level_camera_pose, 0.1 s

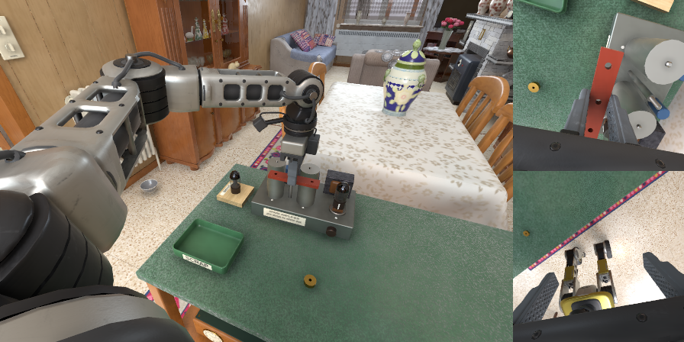R 348 44 28, 0 100 0, 70 0 -71, 110. L 90 347 473, 0 100 0, 35 0 94, 23. Base. Head 45 35. Camera 1301, 0 57 82, 100 0 0
R587511257500600500570500429110 L522587368500600500535500594023 B500500500 E500500

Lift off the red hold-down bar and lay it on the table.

L522598360500600500535500594014
